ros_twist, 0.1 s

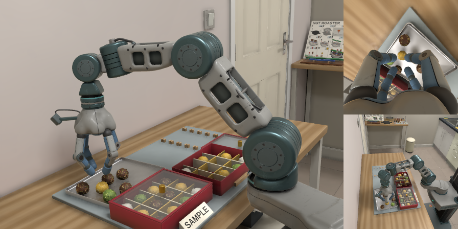R 635 93 93, -7 7 -99, -6 -100 -7, 35, tips 0 -27 157, 27 0 157, 0 27 157, -26 0 158. Base. Camera -88 697 520, 59 -75 -30, -80 -60 -5

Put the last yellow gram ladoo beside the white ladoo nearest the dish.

twist: {linear: {x: 0.000, y: 0.002, z: -0.070}, angular: {x: 0.03, y: 0.02, z: 0.04}}
gripper: {position: 0.034}
thumb: {thumb_x: 0.000, thumb_y: 0.000, thumb_z: 0.000}
index: {index_x: 0.000, index_y: 0.000, index_z: 0.000}
middle: {middle_x: 0.000, middle_y: 0.000, middle_z: 0.000}
ring: {ring_x: 0.000, ring_y: 0.000, ring_z: 0.000}
cmd_vel: {linear: {x: 0.000, y: 0.000}, angular: {z: 0.00}}
